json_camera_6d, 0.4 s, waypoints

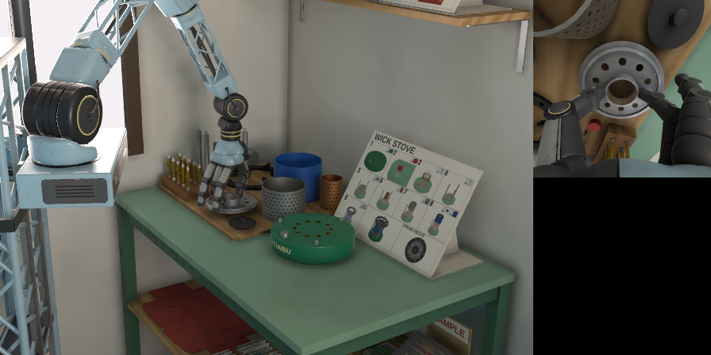R -109 51 2350, -2 94 33, -64 24 -73, 52, tips 0 -39 176, 30 95 176, 0 36 178, -30 95 176. Base. Camera 1717, 1 -94 -34
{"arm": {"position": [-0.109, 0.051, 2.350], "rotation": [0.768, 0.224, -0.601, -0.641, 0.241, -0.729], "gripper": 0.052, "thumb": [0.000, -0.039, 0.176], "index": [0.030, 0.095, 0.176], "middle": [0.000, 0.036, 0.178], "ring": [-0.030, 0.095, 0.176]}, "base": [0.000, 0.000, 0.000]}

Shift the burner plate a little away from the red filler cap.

{"arm": {"position": [-0.109, 0.067, 2.357], "rotation": [0.768, 0.212, -0.605, -0.641, 0.240, -0.729], "gripper": 0.037, "thumb": [0.000, -0.029, 0.174], "index": [0.030, 0.095, 0.176], "middle": [0.000, 0.020, 0.174], "ring": [-0.030, 0.095, 0.176]}, "base": [0.000, 0.000, 0.000]}
